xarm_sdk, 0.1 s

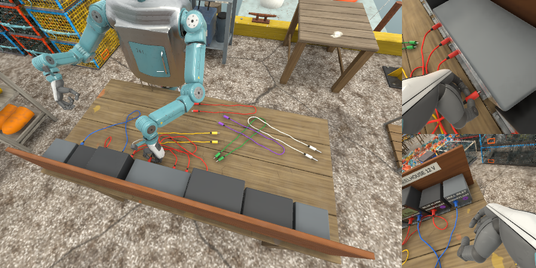R 456 -285 982, -1 83 -56, 74 -37 -56, 15, tips 17 26 107, 17 68 108, 6 43 75. L 604 150 858, 25 -55 -80, -2 -83 56, 2, tips 18 -34 106, 19 -57 108, 7 -45 62. Base. Camera 864 506 1672, -49 -16 -86, -27 96 -3
right.set_servo_cartesian([456.3, -285.3, 981.6, -135.0, -37.3, 31.9])
right.set_gripper_position(128)
right.move_thumb(17.2, 26.0, 106.6)
right.move_index(17.4, 67.8, 107.7)
right.move_middle(6.2, 43.3, 74.6)
left.set_servo_cartesian([604.0, 149.7, 857.7, 145.1, -12.5, 7.1])
left.set_gripper_position(16)
left.move_thumb(18.3, -34.3, 106.1)
left.move_index(18.5, -56.7, 108.0)
left.move_middle(6.5, -45.4, 62.1)
base.move(0.0, 0.0, 0.0)

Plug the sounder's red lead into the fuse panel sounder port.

right.set_gripper_position(127)
right.move_thumb(17.2, 26.2, 106.5)
right.move_index(17.4, 67.6, 107.6)
right.move_middle(6.3, 43.3, 74.7)
left.set_servo_cartesian([606.6, 151.6, 856.7, 145.1, -12.5, 7.1])
left.set_gripper_position(0)
left.move_thumb(18.9, -44.0, 101.1)
left.move_index(20.5, -45.7, 101.0)
left.move_middle(6.5, -45.4, 62.2)
base.move(0.2, 0.0, 0.0)
